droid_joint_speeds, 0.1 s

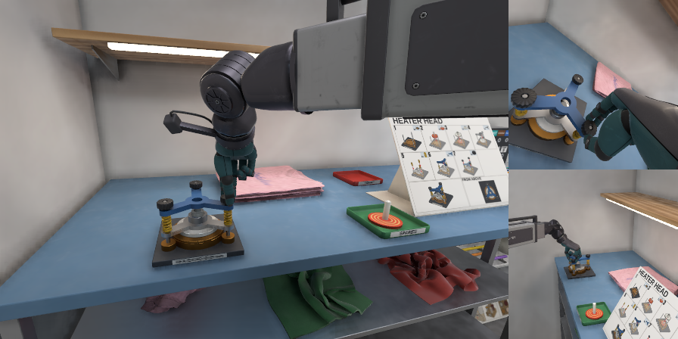R joints -48 86 45 -33 -66 64, 513 388 114, 0 -1 -100, 99 -13 0, 19, tips 11 29 121, 24 63 123, 6 63 122, -8 28 65, -17 31 56. Torso joints 715. Base. Camera 68 422 291, 95 -18 -26, -18 -98 2

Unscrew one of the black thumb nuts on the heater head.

[0.39, -0.02, -0.092, 1.32, 0.91, -2.65, 0.94, -0.011, -0.052, 0.020, 0.009, 0.040, 0.010, -0.010, 0.031, 0.010, 0.000, -0.009, 0.017, 0.000, 0.000, 0.000, 0.000, 0.000, 0.000, 0.00]
